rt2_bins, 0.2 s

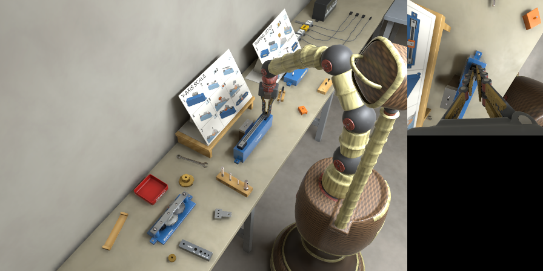R 490 -224 122, 1 -1 -100, -95 -32 0, 8. Base. Camera 13 1050 1472, 38 -54 -75, -86 -51 -7

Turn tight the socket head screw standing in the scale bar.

0 130 128 128 129 127 43 255 128 128 128
